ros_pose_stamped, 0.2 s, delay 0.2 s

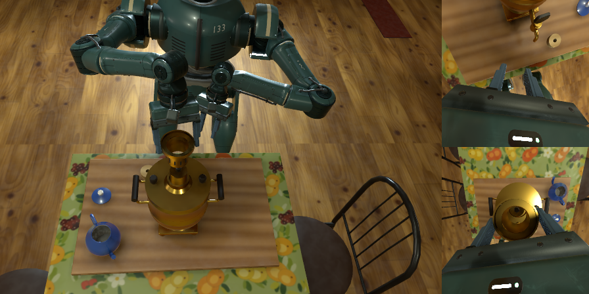R 558 -25 401, 28 10 -95, 32 -95 -1, 86. L 340 50 203, 31 -15 -94, -40 -91 1, 38. Base. Camera 1142 31 1152, -61 5 -79, -3 100 9
right_pose: {position: {x: 0.5584, y: -0.0251, z: 0.4011}, orientation: {x: -0.975, y: -0.162, z: -0.149, w: 0.029}}
right_gripper: {position: 0.0857}
left_pose: {position: {x: 0.3397, y: 0.0504, z: 0.2029}, orientation: {x: 0.964, y: -0.203, z: 0.169, w: 0.042}}
left_gripper: {position: 0.0379}
base: {forward: 0.0000, left: 0.0000, turn_left: 0.000}

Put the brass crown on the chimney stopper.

right_pose: {position: {x: 0.5616, y: -0.0231, z: 0.3979}, orientation: {x: -0.975, y: -0.161, z: -0.151, w: 0.030}}
right_gripper: {position: 0.0757}
left_pose: {position: {x: 0.3397, y: 0.0501, z: 0.2029}, orientation: {x: 0.964, y: -0.203, z: 0.169, w: 0.042}}
base: {forward: 0.0000, left: -0.0001, turn_left: 0.000}
